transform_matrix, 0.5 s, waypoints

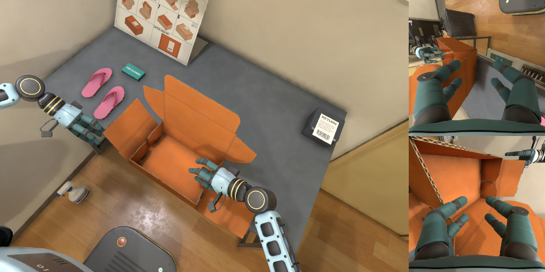R 485 -65 869, 6 85 -52, 0 52 85, 30, tips 19 -24 131, 19 23 131, -19 23 131, -19 -23 130. L 400 275 861, 6 -79 -61, -4 61 -79, 54, tips 19 35 131, 19 -35 131, -19 -36 131, -19 35 131. Base. Camera 273 -131 1564, 42 15 -90, 52 -85 11
right matrix: -0.998 -0.003 0.064 0.485 0.053 0.519 0.853 -0.065 -0.036 0.855 -0.518 0.869; gripper: 0.030; thumb: 0.019 -0.024 0.131; index: 0.019 0.023 0.131; middle: -0.019 0.023 0.131; ring: -0.019 -0.023 0.130
left matrix: -0.997 -0.042 0.063 0.400 -0.075 0.612 -0.787 0.275 -0.005 -0.790 -0.613 0.861; gripper: 0.054; thumb: 0.019 0.035 0.131; index: 0.019 -0.035 0.131; middle: -0.019 -0.036 0.131; ring: -0.019 0.035 0.131
base: 0.000 0.000 0.000

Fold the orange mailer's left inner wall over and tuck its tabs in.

right matrix: -0.998 0.053 0.031 0.486 0.054 0.503 0.863 -0.065 0.031 0.863 -0.505 0.863; gripper: 0.035; thumb: 0.019 -0.028 0.132; ring: -0.019 -0.033 0.132
left matrix: -0.998 0.042 -0.048 0.436 0.064 0.694 -0.717 0.189 0.003 -0.719 -0.695 0.886; ring: -0.019 0.036 0.131
